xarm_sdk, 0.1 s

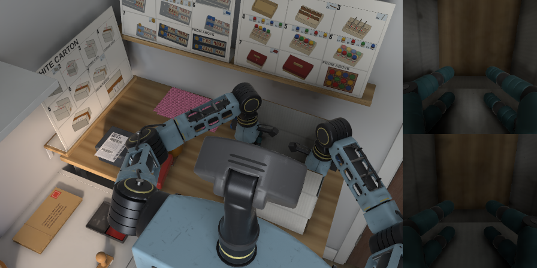R 514 -34 1008, -1 11 -99, 100 7 0, 36, tips 19 -26 131, 19 26 131, -19 26 131, -19 -28 131. L 533 164 1007, 1 -12 -99, -100 -7 0, 36, tips 19 26 131, 19 -26 131, -19 -27 132, -19 26 131. Base. Camera -261 -110 1993, 59 33 -74, 48 -88 -1
right.set_servo_cartesian([513.9, -34.2, 1007.6, -179.8, -6.4, 93.7])
right.set_gripper_position(275)
right.move_thumb(18.8, -25.8, 131.0)
right.move_index(18.6, 26.5, 131.2)
right.move_middle(-18.6, 26.0, 130.7)
right.move_ring(-18.6, -27.5, 131.4)
left.set_servo_cartesian([533.0, 163.9, 1007.0, 179.9, -6.7, -86.2])
left.set_gripper_position(277)
left.move_thumb(18.7, 26.3, 131.1)
left.move_index(18.6, -26.3, 131.2)
left.move_middle(-18.6, -27.4, 131.5)
left.move_ring(-18.6, 25.8, 131.0)
base.move(0.0, 0.0, 0.0)

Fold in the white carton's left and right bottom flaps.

right.set_servo_cartesian([513.8, -9.4, 1033.3, -179.9, -20.2, 93.7])
right.move_thumb(18.8, -25.6, 131.6)
right.move_index(18.6, 26.6, 131.2)
right.move_middle(-18.6, 26.2, 131.4)
right.move_ring(-18.6, -29.1, 132.1)
left.set_servo_cartesian([533.9, 138.8, 1033.7, 179.9, -21.0, -86.1])
left.move_thumb(18.7, 26.4, 131.1)
left.move_index(18.6, -25.8, 131.3)
left.move_middle(-18.6, -28.5, 131.9)
left.move_ring(-18.6, 26.1, 131.1)
